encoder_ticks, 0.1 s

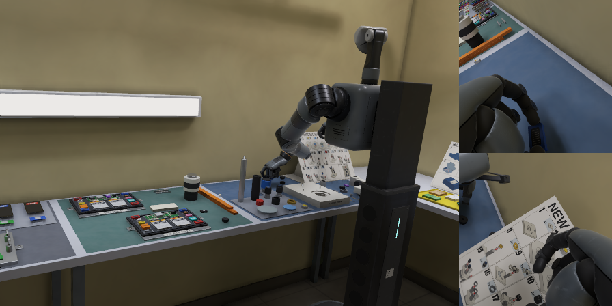R joints 11 41 9 113 59 -90 -20, 538 -354 247, -1 -4 -100, 81 59 -3, 22, tips 17 20 108, 26 73 109, 6 44 75, -13 40 67. L joints 53 0 -73 52 27 -97 154, 592 -4 35, 20 -6 -98, -10 -99 4, 13, tips 17 -25 108, 26 -65 109, 6 -45 64, -13 -42 57. Torso joints 699. Base. Camera -945 1305 588, 81 -55 -21, -54 -84 8
2168,2514,2149,3338,2714,1029,1824,22,17,20,108,26,73,109,6,44,75,-13,40,67,2653,2052,1218,2637,2353,941,3796,13,17,-25,108,26,-65,109,6,-45,64,-13,-42,57,699,0,0,2048

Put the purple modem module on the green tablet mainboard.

2152,2512,2123,3334,2751,1033,1731,22,17,20,108,26,73,109,6,44,75,-13,40,67,2653,2051,1218,2636,2353,942,3796,0,17,-31,106,25,-57,106,6,-45,64,-13,-41,58,699,0,0,2048
